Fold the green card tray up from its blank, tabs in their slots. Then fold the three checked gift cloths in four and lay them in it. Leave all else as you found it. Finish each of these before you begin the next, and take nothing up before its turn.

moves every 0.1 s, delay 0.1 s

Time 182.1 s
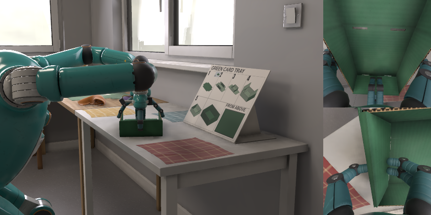C510 R480590610500600500495500600033t500477628i512527630m488527630e484531536 L477587647498599486600502505126t500596631i512406634m488407635e413519691

Rt500501500i500497499 Lt500498502i500499500m500503502
Lt500498501
Lt500498501i500499499m500501501
Rm500498500 Lt500499501i500501500
Lt500497502i500502501m500503502
Lt500497503
Ri500497500 Lm500504502
hold
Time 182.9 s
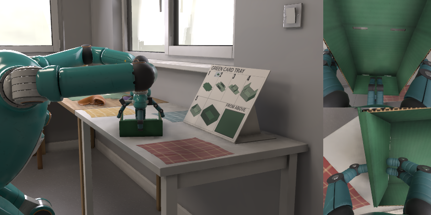C510 R480590610500600500495500600031t500477628i512526630m488526630e484531536 L477587647499599486600502505126t500596631i512406633m488407635e413519691

Rt500501500 Lt500497502m500503502
Lt500498501i500499500m500502501
Ri500497499 Lm500501501
Rm500498500 Lt500499501m500501501
Lt500498501i500502501
Rt500501500i500497499 Lt500497502m500503502
